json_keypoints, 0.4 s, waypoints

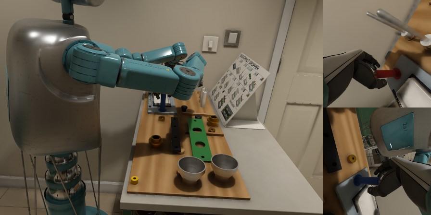R 473 -12 101, 9 47 -88, -98 18 0, 43, tips 15 18 124, 21 76 125, 4 76 126. L 594 213 102, -39 23 -89, -50 -86 0, 43, tips 15 -18 125, 21 -76 126, 4 -76 125. Base. Camera -124 -943 532, 49 77 -41, 86 -51 7
{"right": {"points": [462.1, -68.5, 206.6, 503.7, -17.6, 101.4, 441.7, -6.3, 101.2], "thumb": [14.9, 17.7, 124.5], "index": [21.4, 75.7, 125.3], "middle": [4.0, 75.6, 125.6]}, "left": {"points": [640.7, 185.3, 208.8, 577.7, 186.0, 101.9, 609.3, 240.4, 102.2], "thumb": [15.3, -17.9, 124.5], "index": [21.2, -75.6, 125.8], "middle": [3.8, -76.0, 125.1]}, "base": [0.0, 0.0, 0.000]}

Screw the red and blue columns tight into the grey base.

{"right": {"points": [461.0, -68.4, 204.1, 499.9, -16.9, 98.8, 442.5, -6.9, 98.6], "thumb": [15.4, 22.8, 124.0], "index": [21.4, 73.6, 125.2], "middle": [4.0, 74.7, 125.6]}, "left": {"points": [640.5, 185.6, 205.5, 578.8, 187.9, 98.5, 608.2, 238.6, 98.7], "thumb": [15.3, -21.9, 124.0], "index": [21.2, -71.4, 125.3], "middle": [4.3, -75.0, 125.1]}, "base": [-0.1, -0.1, 0.000]}
